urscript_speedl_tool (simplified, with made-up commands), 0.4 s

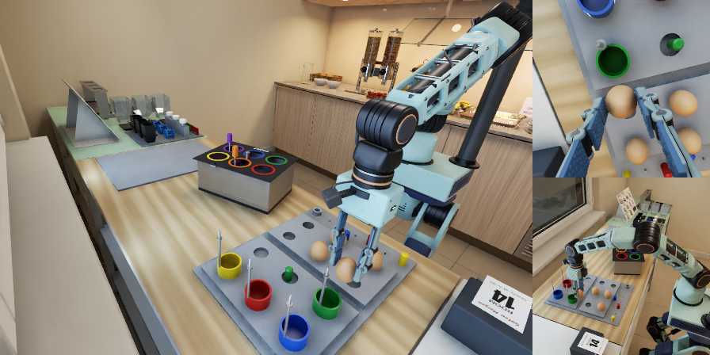R 188 381 406, -1 100 0, -68 0 74, 42. Base. Camera 491, 3 45 89, 100 -7 0

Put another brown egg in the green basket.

speedl(in_tool([0.096, 0.003, 0.013, 0.00, 0.00, 0.00]), a=5)
rq_move(182)
set_base([0.000, 0.000, 0.000])
